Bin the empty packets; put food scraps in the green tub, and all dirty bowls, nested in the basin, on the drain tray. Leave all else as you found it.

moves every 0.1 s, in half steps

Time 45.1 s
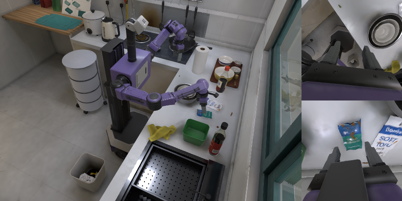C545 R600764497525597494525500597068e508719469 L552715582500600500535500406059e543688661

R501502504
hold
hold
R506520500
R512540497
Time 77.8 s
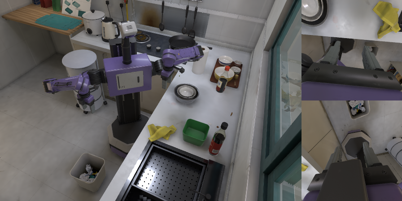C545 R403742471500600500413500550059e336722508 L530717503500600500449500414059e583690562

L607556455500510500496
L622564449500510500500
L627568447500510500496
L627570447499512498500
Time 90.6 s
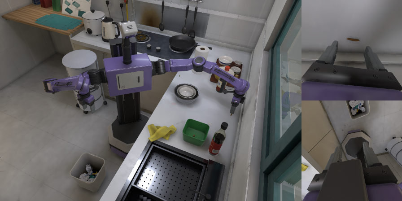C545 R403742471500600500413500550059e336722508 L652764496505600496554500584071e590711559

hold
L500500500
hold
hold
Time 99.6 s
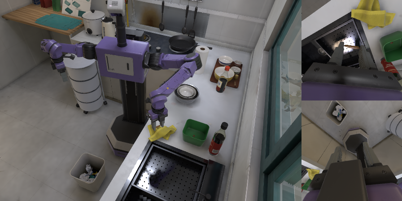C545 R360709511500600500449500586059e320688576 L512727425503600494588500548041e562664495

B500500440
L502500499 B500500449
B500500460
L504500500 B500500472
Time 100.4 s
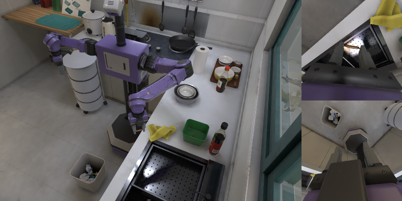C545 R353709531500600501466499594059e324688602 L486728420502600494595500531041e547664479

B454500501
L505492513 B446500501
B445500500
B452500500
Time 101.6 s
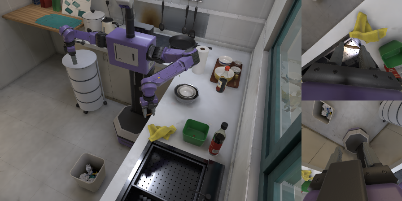C545 R365708559500600500466500594059e337688630 L499727448502600493595500531041e561664507

L555514497510516503500
L595526496516528502500
L624532498520536503500
L643536501522540502500e554568528
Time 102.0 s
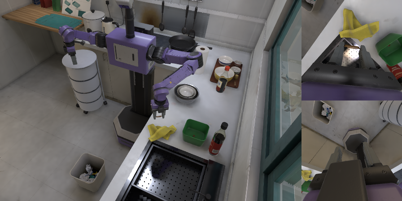C545 R365708559500600500466500594059e337688630 L517731447499600503599500513041e569671511

L649536501524542501500
L651536500523544499500
L653536499525544497500
L653536499524544495500
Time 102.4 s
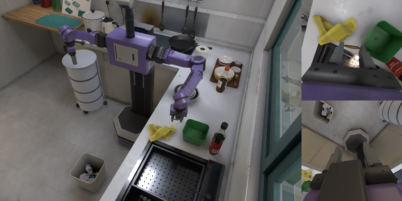C545 R365708559500600500466500594059e337688630 L545738447501598518599501486041e576681515

L653536499525544492500
L650536498522542491500
L637540497520538490500
L595560501512526493500
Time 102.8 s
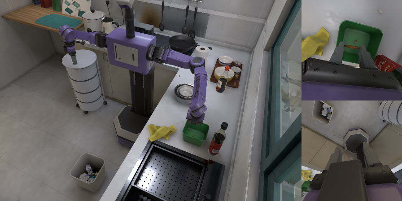C545 R365708559500600500466500594059e337688630 L568744447510595529593501464041e575683514

L548582502506514493500
L516600502
L505602502499502498500e490520485
L503592503e490520487
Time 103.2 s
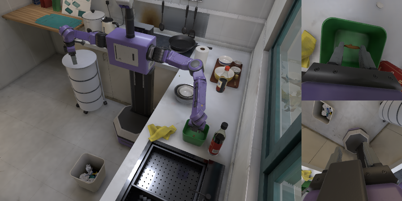C545 R365708559500600500466500594059e337688630 L575763448514594532591500458041e573686511

L501576502e492520490
L500546500e493510492
L498520501498500501515
hold
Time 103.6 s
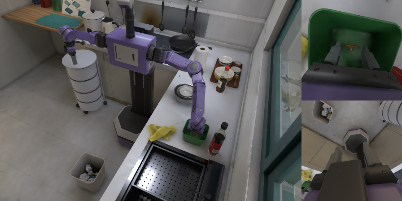C545 R365708559500600500466500594059e337688630 L575771448514594531591500458056e571688509

hold
hold
hold
hold
L499474498
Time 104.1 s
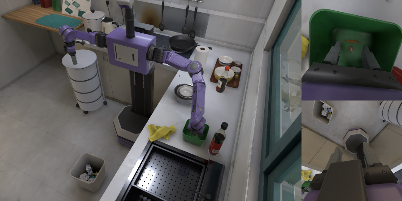C545 R365708559500600500466500594059e337688630 L575771448514594531591500458056e572688509

L499446498
L499416496
L497402497
L493394499
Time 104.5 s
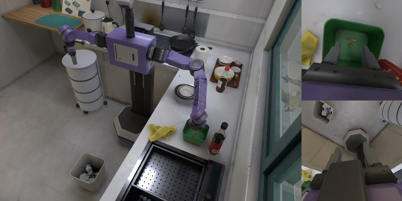C545 R365708559500600500466500594059e337688630 L575756447514594530591500458056e574686512

L479400502
L441434515
L400470529
L370494541e501494502
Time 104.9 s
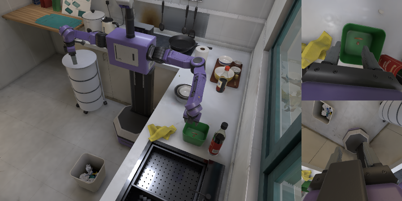C545 R365708559500600500466500594059e337688630 L562745451514594530591500458056e576684515

L360500543e493490494
L358500544e486484486
L358500544
L356500545
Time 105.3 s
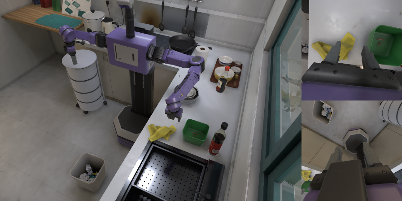C545 R365708559500600500466500594059e337688630 L540745457515594530591499458056e573681513

L356502545
L358502544
L367502540e441462461
L391502535e448474467
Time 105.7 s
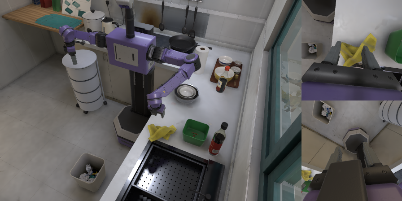C545 R365708559500600500466500594059e337688630 L514745465515594530591499458056e564672506

L418502526e460484475
L453502517
hold
L496502501
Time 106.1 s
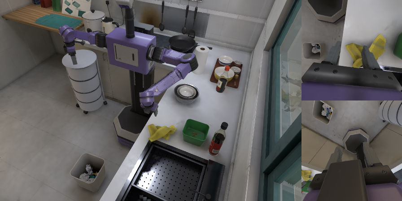C545 R365708559500600500466500594059e337688630 L504745469514594531591500458056e559670503

hold
hold
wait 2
B500500502
B500500507
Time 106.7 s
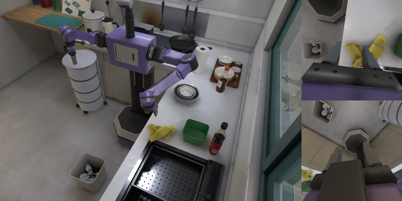C545 R365708559500600500466500594059e337688630 L504745469514594531591500458056e559670503

B500500516
B500500526
L502500499 B500500534
B500500542
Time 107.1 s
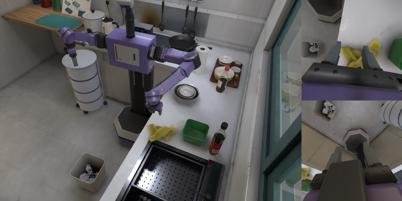C545 R368708552500600500459500591059e335688621 L512745471512594532593500464056e565670509

R501500497 L503500501 B500500549
L503500501 B500500556
B500500562
B500500568
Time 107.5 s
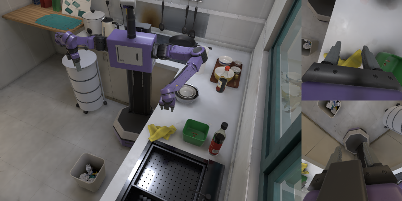C545 R377709536500600500446500584059e334688599 L533745479507594533598500480056e578670525

B500500574
B500500578
B500500581
R503500501 L501500502 B500500583
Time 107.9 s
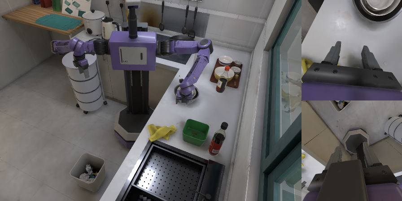C545 R394709517500600500428500570059e338688569 L558745496499594534600500502056e593670551

B500500585
B500500586
R500498500 B500500587
B500500586
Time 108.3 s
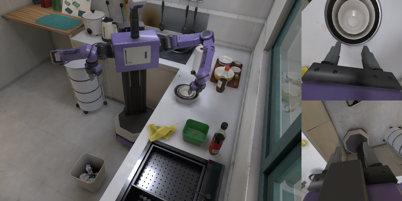C545 R418709501500600500413500550059e350688537 L581745522491594532596500527056e601670583

B500500583
B500500580
B500500577
B500500573
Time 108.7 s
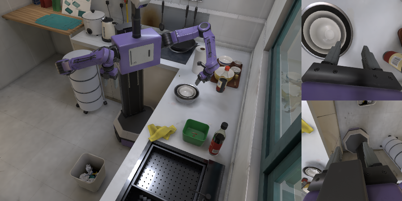C545 R443708491500600500404500528059e368688510 L597745550483594529587500548056e602670614

B500500567
B500500561
B500500554
L499498498 B500500547
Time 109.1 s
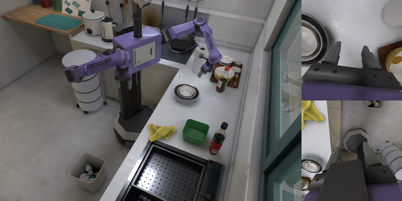C545 R463708488500600500401500510059e387688493 L604745574478594526577500564056e597670638

R498500501 B500500539
B500500532
R497500499 B500500523
R497500499 L499500498 B500500515
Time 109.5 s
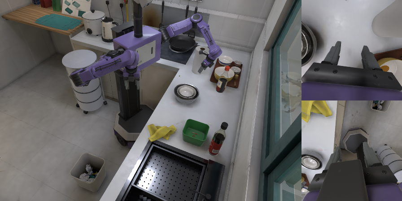C545 R474708488500600500400500500059e397688486 L606745587476594524571500571056e593670650

hold
hold
L499500498
R498500501
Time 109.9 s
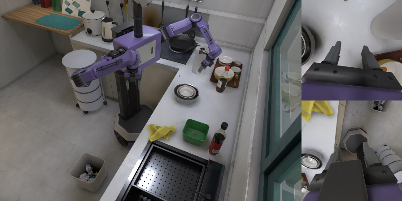C545 R475708488500600500400500499059e398688485 L606745588476594523570500572056e592670651

hold
hold
hold
L515490516497496497500
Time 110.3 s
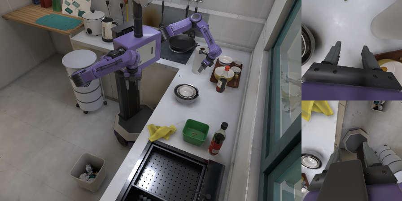C545 R475708488500600500400500499059e398688485 L606745588476594523570500571056e592670651

L534480532495492493500
L562468557492488490500
L580466576488484487503
L595470591487480484500e474550586
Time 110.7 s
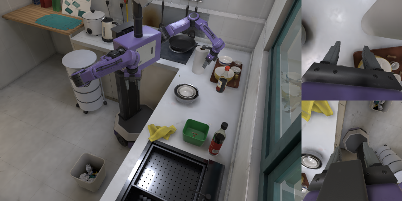C545 R475708488500600500400500499059e398688485 L618739599481597516564500577059e590673661

L601478597486480482504e474562579
L605488600488480481500e477570565
L605496600488478481503
L605504600490478480500
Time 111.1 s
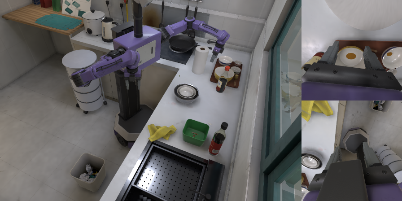C545 R475708488500600500400500499059e398688485 L637737617490599505552501585066e585685674

L607508599489478478503
L607516599491478478500
L607522599491478478500
L605532600494480479500
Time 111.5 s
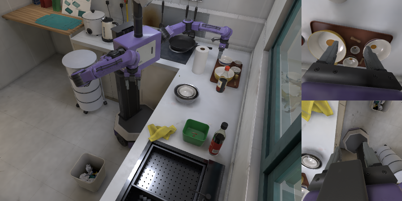C545 R475708488500600500400500499059e398688485 L656740635503600498540501592069e582691678

L604542598494480479500
L598552594494480479500
L591556586496482478500
L573550570497486482500
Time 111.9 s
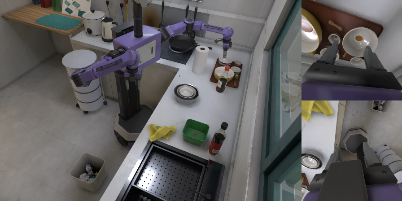C545 R475708488500600500400500499059e398688485 L671749650513599495530501595069e584690677

L554540549499490486500
L532522526
hold
hold
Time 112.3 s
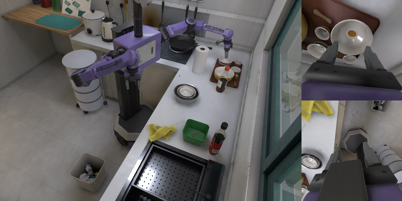C545 R475708488500600500400500499059e398688485 L679754656519598495526500597069e586688673

hold
L504518499
L506536498
L507546497
L507542497
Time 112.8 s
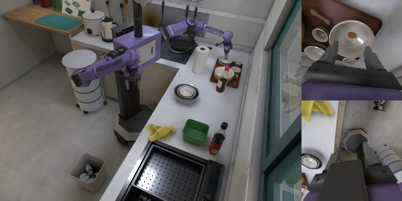C545 R475708488500600500400500499059e398688485 L679759656520598495526500597069e587688671

L506536498
L506532498
L506530498
L506526498499500498525
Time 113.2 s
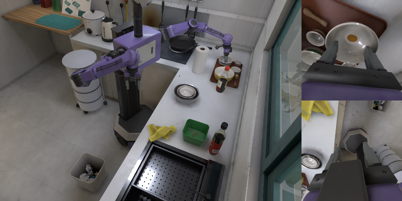C545 R475708488500600500400500499059e398688485 L680765656520598495526500597069e590688667

L504518499
L502510499
L500506500
hold
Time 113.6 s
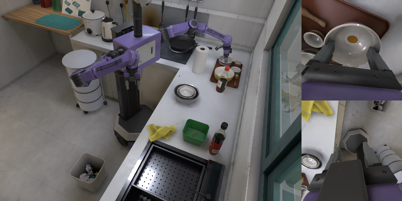C545 R474708488500600500400500499059e398688485 L681767655521598495526500597086e590688666

L500504500
L500500500
L500486500
L500470500
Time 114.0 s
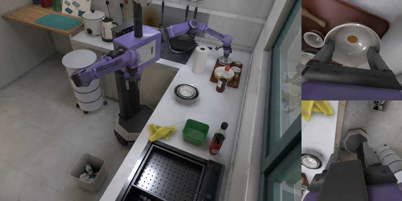C545 R475708488500600500400500499059e398688485 L681767655520598495526500597087e590688667

L500458500
L498458501
L498472501
L500486500
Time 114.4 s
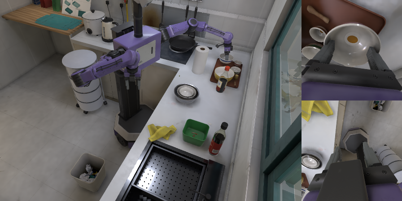C545 R475708488500600500400500499059e398688485 L681760655520598494526500597087e589687669

hold
hold
hold
hold
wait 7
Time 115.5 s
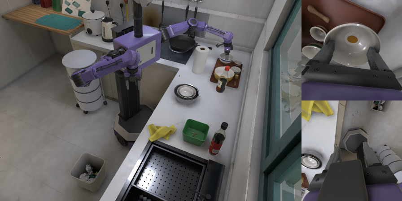C545 R475708488500600500400500499059e398688485 L681760656520598494526500597087e589687669

L494480485500502500500
L487460467500508500500
L472436442500512500500
L459428426500514500500
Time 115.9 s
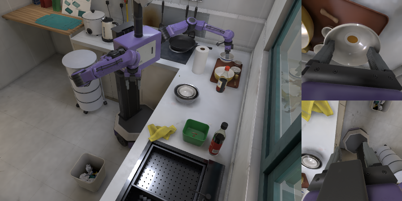C545 R475708488500600500400500499059e398688485 L678753649520598494531500595087e587686672

L449426411500514500500
L442434405500514500500
L435444401501512502500
L428454400501510502500
